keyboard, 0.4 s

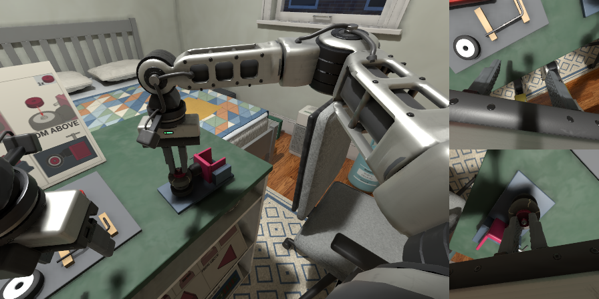R -105 305 340, 1 100 0, -100 1 -9, 16. L -206 279 138, -2 98 21, 99 0 11, 72. Base. Camera 1216, 0 60 80, 100 0 0

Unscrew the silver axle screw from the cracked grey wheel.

R> x16
